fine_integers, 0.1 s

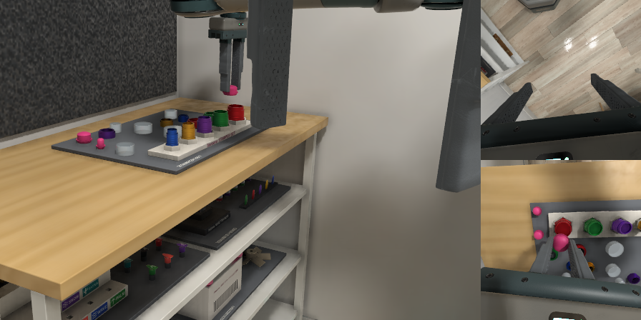R 137 -758 111, 0 -1 -100, 97 26 0, 32. L 716 115 266, 0 0 -100, 0 100 0, 128. Base. Camera 951 310 341, -60 -74 -30, -79 62 3
13653,-75788,11102,19042,24846,-124,3249,71621,11504,26589,17,-31393,-20,12800,0,0,0

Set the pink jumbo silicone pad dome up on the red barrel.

13439,-73638,9306,19115,24935,-8,106,71612,11468,26616,15,-31407,-3,12800,1,3,5
